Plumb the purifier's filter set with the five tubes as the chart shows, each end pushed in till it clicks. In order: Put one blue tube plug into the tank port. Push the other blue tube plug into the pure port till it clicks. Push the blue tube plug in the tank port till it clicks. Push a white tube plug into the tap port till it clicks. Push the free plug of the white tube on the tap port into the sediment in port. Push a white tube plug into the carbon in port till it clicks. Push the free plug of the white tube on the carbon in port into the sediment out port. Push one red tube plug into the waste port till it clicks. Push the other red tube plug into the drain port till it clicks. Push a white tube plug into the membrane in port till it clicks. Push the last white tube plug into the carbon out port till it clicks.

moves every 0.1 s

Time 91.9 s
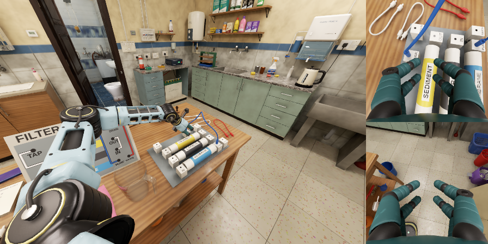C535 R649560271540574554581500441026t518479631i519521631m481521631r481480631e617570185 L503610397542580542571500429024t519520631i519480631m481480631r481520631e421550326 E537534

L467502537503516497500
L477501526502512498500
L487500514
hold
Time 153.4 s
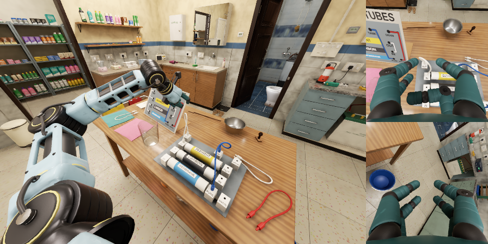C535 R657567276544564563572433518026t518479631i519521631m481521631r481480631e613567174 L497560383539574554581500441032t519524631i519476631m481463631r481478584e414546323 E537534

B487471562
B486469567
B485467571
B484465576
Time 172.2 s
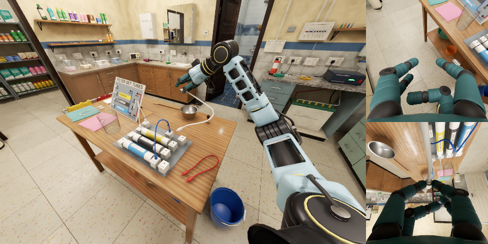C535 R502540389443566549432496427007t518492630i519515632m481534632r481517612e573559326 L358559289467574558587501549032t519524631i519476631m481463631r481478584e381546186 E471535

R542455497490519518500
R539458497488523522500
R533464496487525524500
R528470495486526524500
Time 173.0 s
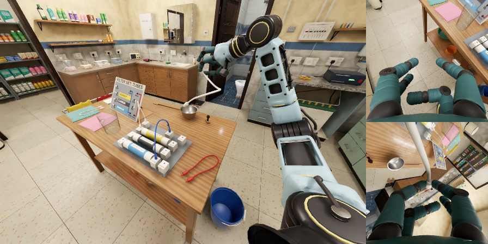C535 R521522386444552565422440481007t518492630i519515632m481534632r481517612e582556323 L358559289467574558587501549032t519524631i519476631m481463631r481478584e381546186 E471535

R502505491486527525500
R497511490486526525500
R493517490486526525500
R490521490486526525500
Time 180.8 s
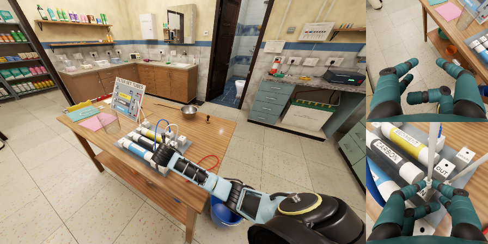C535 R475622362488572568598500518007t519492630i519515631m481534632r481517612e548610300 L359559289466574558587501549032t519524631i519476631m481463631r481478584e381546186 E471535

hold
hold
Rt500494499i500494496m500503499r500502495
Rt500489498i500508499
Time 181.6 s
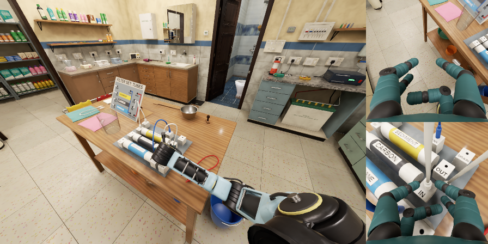C535 R475622362488573568598500518029t518478628i519523630m481537631r481520605e548610300 L359559289467574558587501549032t519524631i519476631m481463631r481478584e381546186 E471535

Rt500498503i500501501r500501495
Rr500501495
Rr500501495
Rr500501495
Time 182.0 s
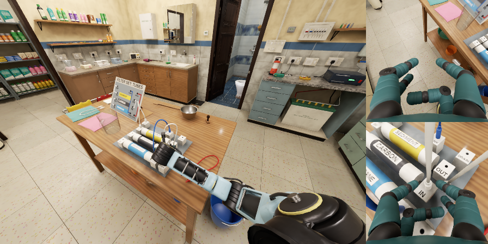C535 R475622362488572568598500518032t518476631i519524631m481537631r481521598e548610300 L359559289467574558587501549032t519524631i519476631m481463631r481478584e381546186 E471535

Rr500500494
Rr500500494
Rr500500494
Rr500500494
R500495493t500503500i500496500m500488500r500467536
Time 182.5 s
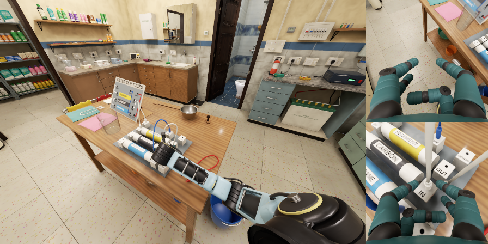C535 R475622362488572568598500518031t518477631i519524631m481537631r481521591e548610300 L359559289467574558587501549032t519524631i519476631m481463631r481478584e381546186 E471535

R502486484r500458541
R509481479500494501500m500488499
R520482481500484501500t500501500i500498500m500498499r500484511e538499497
R529487488501475501500t500505499i500492498m500495498r500504501e560494497
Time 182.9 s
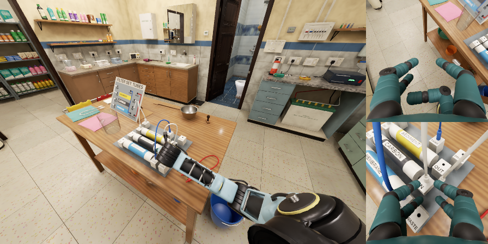C535 R479617356481572566596501527023t518480631i519520631m481525631r481485630e553610299 L359560289467574558587501549032t519524631i519476631m481463631r481478584e381546186 E471535

R534493495502469501500t500499500i500500501m500495500r500495501
R533498503502467501500t500499500
R529502509502466501500i500503501
R525504515502466501500
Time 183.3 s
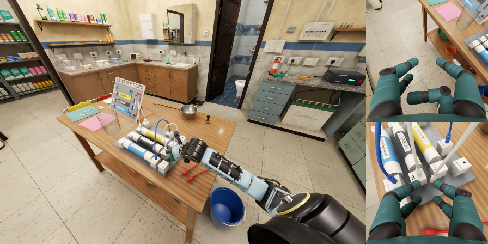C535 R489616357457571556580501560023t518481631i519520631m481520631r481481631e575605297 L359559289467574558587501549032t519524631i519476631m481463631r481478584e381546186 E471535

R521505520502466501500
R518505521502470502500
R515504520501475502500
R511503515501483502500
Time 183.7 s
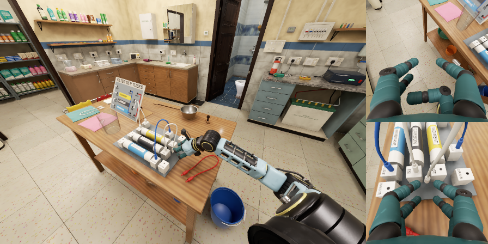C535 R494618363440569540555500583023t518480631i519520631m481520631r481480631e588596299 L358559289467574558587501549032t519524631i519476631m481463631r481478584e381546186 E471535

R506501509
hold
R500500501500499500500
hold
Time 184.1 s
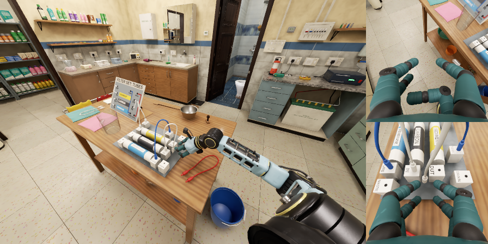C535 R495618365437568537551501586023t518480631i519520631m481520631r481480631e590593299 L358559289467574558587501549032t519524631i519476631m481463631r481478584e381546186 E471535

hold
R494509501499500498500
R488517502499500496500
R484521504
R484520505
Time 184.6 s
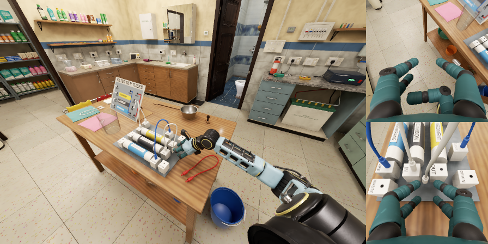C535 R493622365439570536551500586023t518480631i519520631m481520631r481480631e586596301 L358559289466574558587501549032t519524631i519476631m481463631r481478584e381546186 E471535

R486516505500500499500
R489512504
R493508503
hold
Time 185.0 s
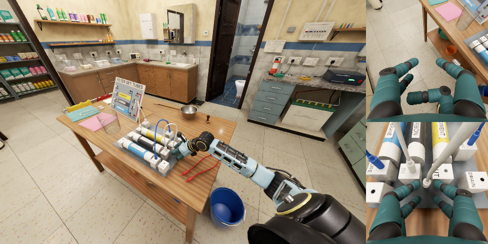C535 R489627367439571536551500586023t518480631i519520631m481520631r481480631e582598301 L358559289466574558587501549032t519524631i519476631m481463631r481478584e381546186 E471535

hold
R498500500
hold
hold
hold
R497500501i500501500
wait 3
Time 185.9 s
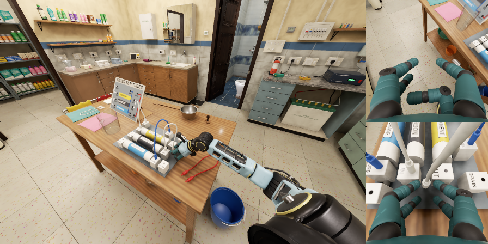C535 R488627367440571536551500586023t518480631i519519631m481520631r481480631e581599302 L358559289466574558587501549032t519524631i519476631m481463631r481478584e380546186 E471535

Rt500504500i500496500m500496500r500505500
hold
Rt500504500m500496500
Rt500504500i500496500m500496500r500505500
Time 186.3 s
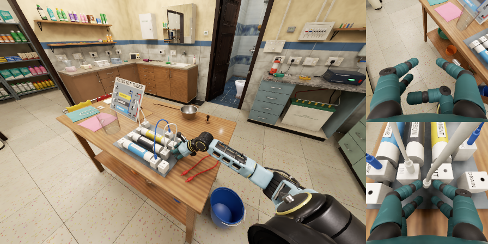C535 R489627367440571536551499586017t518485631i519518631m481516631r481484631e581598302 L358559289466574558587501549032t519524631i519476631m481463631r481478584e380546186 E471535

Rt500504500i500496500m500496500r500505500
Rt500504500i500501500m500496500
Rt500504500i500501500m500496500r500505500
Rt500504500m500496500r500505500
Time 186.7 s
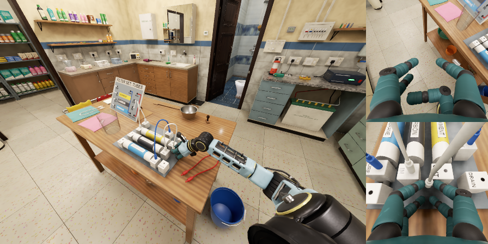C535 R489627367440571536551499586013t518490631i519519631m481512631r481490631e581599302 L358559289466574558587501549032t519524631i519476631m481463631r481478584e380546186 E471535

Rt500504500m500496500r500505500
Rt500499500m500496500r500505500
Rm500496500
Rm500496500
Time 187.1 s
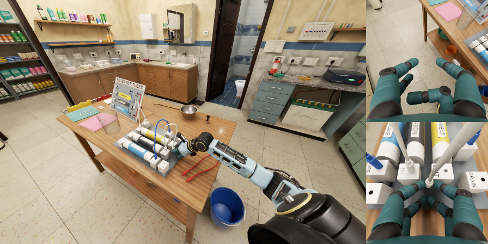C535 R489627367440571536551500586014t518489631i519519631m481508631r481494631e581599302 L358559289466574558587501549032t519524631i519476631m481463631r481478584e380546186 E471535

Rt500506498i500492498m500493497r500508496
Rt500516492i500477490m500478487r500523486
Rt500524486i500464479m500467475r500534474
Rt500524485i500461476m500465472r500536471
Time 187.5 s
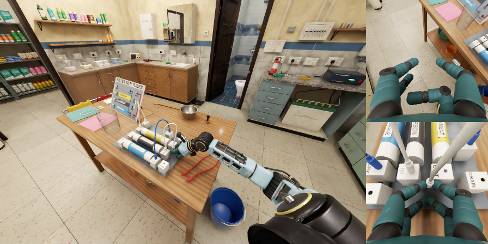C535 R489627367440571536551499586007t518494629i519517630m481506630r481496630e581598302 L358559289466574558587501549032t519524631i519476631m481463631r481478584e380546186 E471535

Rt500522486
hold
Ri500463477
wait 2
R497486500
R498472501
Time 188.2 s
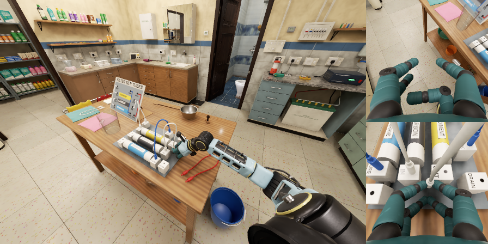C535 R488625367439571536551499586007t518494629i519517630m481506630r481496630e581598302 L358559289466574558587501549032t519524631i519476631m481463631r481478584e380546186 E471535

R499459506
R502456513499499499500t500517491i500468483m500472480r500529479e497483519
R500462525498499498500t500511495i500476489m500479487r500522486
R497474534498499497500t500508497i500481492m500484491r500517490
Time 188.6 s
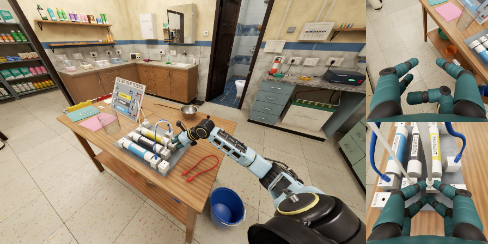C535 R489613373440572535550500586008t518493630i519517630m481506630r481496630e580594307 L358559289466574558587501549032t519524631i519476631m481463631r481478584e381546186 E471535

R491491532498500497500
R487503523498500498500t500511495i500480492m500481490r500519489
R489507512t501514492i500476489m500477486r500523485
Rt501517490i500473486m500474483r500526482
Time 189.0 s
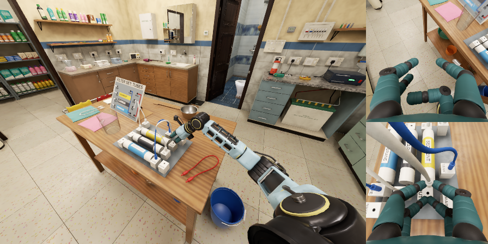C535 R485613380442574533550501587008t518493630i519517630m481506630r481496630e572593313 L358560289466574558587501549032t519524631i519476631m481463631r481478584e381546186 E471535

R497502501t500519489i500469483m500471480r500529479
R499501500t500514493i500477489m500478486r500522486
Rt500510496i500483493m500483491r500517491
hold
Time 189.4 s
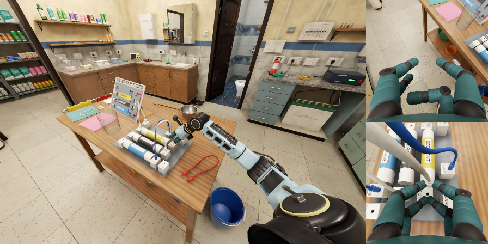C535 R485613380442574533550501587008t518492630i519517630m481506630r481496630e572593313 L358560289466574558587501549032t519524631i519476631m481463631r481478584e381546186 E471535

hold
Rr500517490
hold
hold
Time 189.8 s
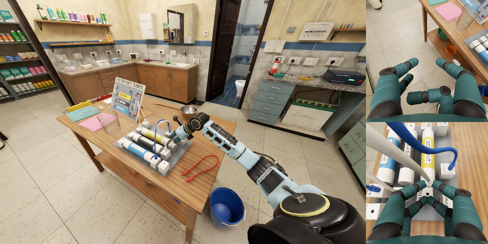C535 R485613380442574533550501587008t518492630i519517630m481506630r481496630e572593313 L358560289467574558587501549032t519524631i519476631m481463631r481478584e381546186 E471535

R499503500
R500505500
R499507499
R499507499
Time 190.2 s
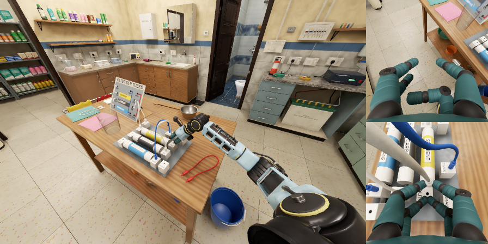C535 R485615380442574533550501587008t518492630i519517630m481506630r481496630e572593313 L358560289467574558587501549032t519524631i519476631m481463631r481478584e381546186 E471535

R499507499
R500507500
R500508500
R500508499
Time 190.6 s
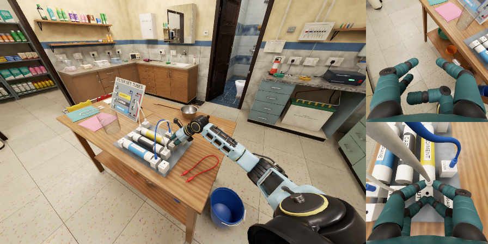C535 R485617381442574533550501587008t518492630i519517630m481506630r481496630e572594312 L358560289467574558587501549032t519524631i519476631m481463631r481478584e381546186 E471535

R499508499
R499507499
R499507500
R499507500t500512494i500482492m500482490r500519489
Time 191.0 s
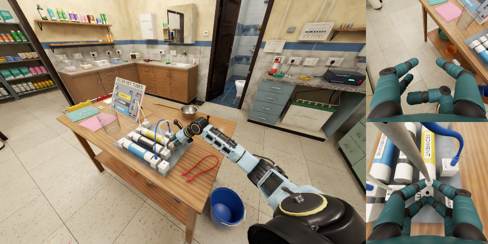C535 R485619381442574534550500587008t518492630i519517630m481506630r481496630e572595312 L358560289466574558587501549032t519524631i519476631m481463631r481478584e381546186 E471535

R499509500t500515492i500477490m500478487r500523486
R499511500t500518490i500473486m500474483r500526482
R499513500499500499500t500520489i500470484m500471480r500529479
R499501501500500500500t500522486i500466480m500468476r500532475
